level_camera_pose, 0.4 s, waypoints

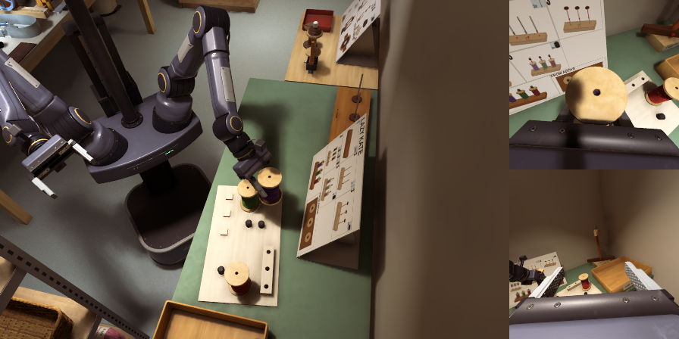R -499 690 504, 78 7 -62, -63 9 -77, 110. L -8 898 590, 50 74 -44, -66 0 -75, 53. Camera 1089, -5 81 59, 100 6 0
R375672376578507438437509423110 L498724397550574456434500425053

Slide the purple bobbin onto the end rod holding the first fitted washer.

L519712427557574466449500414043
